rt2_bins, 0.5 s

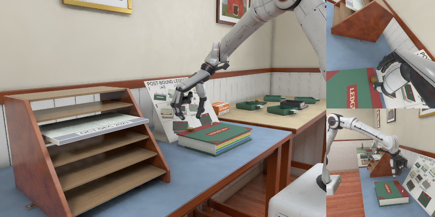R 672 -103 128, 1 0 -100, 58 81 0, 47, tips 21 32 177, 33 100 178, 9 100 178, -14 57 93, -30 55 84. Base. Camera -50 674 351, 74 -65 -18, -66 -75 -2

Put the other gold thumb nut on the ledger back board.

0 136 181 128 129 127 40 169 128 128 128 128 128 128 128 128 128 128 128 128 128 128 128 128 128 128
